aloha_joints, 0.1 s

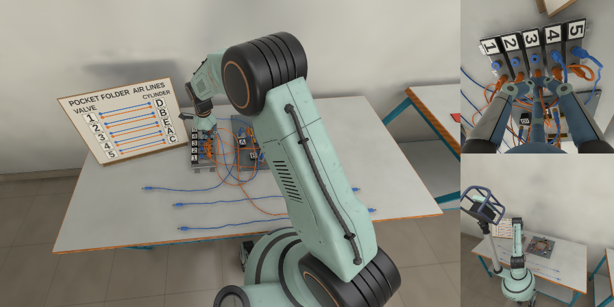R joints -27 46 85 -3 44 68, 510 265 903, 0 1 -100, 77 -64 0, 0, tips 0 -5 148, 6 4 148, -7 6 148. Torso joints 315. Base. Head -5 60. Camera 34 203 1551, 50 -4 -86, -9 -100 0
[-0.470, 0.809, 1.481, -0.044, 0.775, 1.192, 0.00, 0.000, -0.005, 0.148, 0.006, 0.004, 0.148, -0.007, 0.006, 0.148, 0.315, 0.000, 0.000, 0.000, -0.087, 1.046]

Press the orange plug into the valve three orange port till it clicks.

[-0.471, 0.797, 1.486, -0.042, 0.785, 1.191, 0.13, 0.000, -0.022, 0.147, 0.020, 0.012, 0.146, -0.020, 0.012, 0.146, 0.315, 0.000, 0.000, 0.000, -0.087, 1.045]
